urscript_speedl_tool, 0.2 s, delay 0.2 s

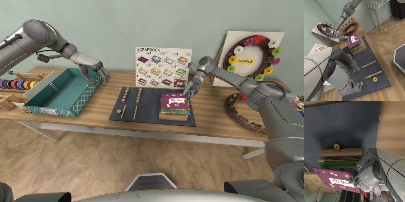R 197 447 443, -69 12 -71, 20 98 -3, 0, tips 17 43 134, 19 57 136, 7 49 68, -12 47 60. L -266 322 412, 0 100 0, -100 0 -8, 36, tips 14 -24 134, 25 -76 135, 7 -77 135, -11 -44 71. Base. Head -3 48. Camera 569, 0 75 67, 100 0 0

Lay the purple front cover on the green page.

speedl(in_tool([0.000, 0.000, 0.000, 0.00, -0.01, 0.01]), a=5) # right
rq_move(255) # right
set_thumb([0.006, -0.004, 0.002]) # right
set_index([0.000, 0.000, 0.000]) # right
set_middle([0.000, 0.000, 0.000]) # right
set_ring([0.000, 0.000, 0.000]) # right
speedl(in_tool([0.000, 0.000, 0.000, 0.00, 0.00, 0.00]), a=5) # left
rq_move(166) # left
set_thumb([0.000, 0.000, 0.000]) # left
set_index([0.000, 0.000, 0.000]) # left
set_middle([0.000, 0.000, 0.000]) # left
set_ring([0.000, 0.000, 0.000]) # left
set_base([0.000, 0.000, 0.00])
set_head([0.00, 0.00])
